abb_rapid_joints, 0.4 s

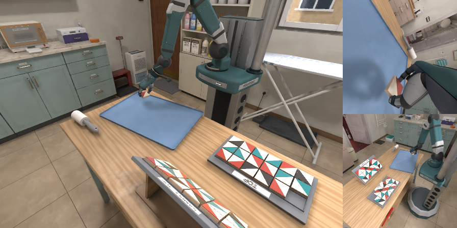R joints 28 27 139 -28 -37, 445 -213 65, -1 -40 -92, 100 1 -1, 26, tips 14 18 124, 16 74 125, 6 44 65. Torso joints 630. Base. Camera 853 616 554, -48 -66 -58, -80 60 -1
MoveAbsJ [28.0,27.1,139.0,-28.4,-36.6], vmax, fine, tool0;
g_MoveTo 26.3;
Set_thumb [14.0,17.8,124.2];
Set_index [16.1,74.4,125.2];
Set_middle [6.4,43.6,65.5];
Set_torso [630.0];
Set_base [0.0,0.0,0.0];

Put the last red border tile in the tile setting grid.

MoveAbsJ [14.7,24.9,143.4,-29.5,-36.9], vmax, fine, tool0;
g_MoveTo 12.6;
Set_thumb [15.8,27.7,123.2];
Set_index [16.6,64.8,124.2];
Set_middle [6.4,44.6,63.5];
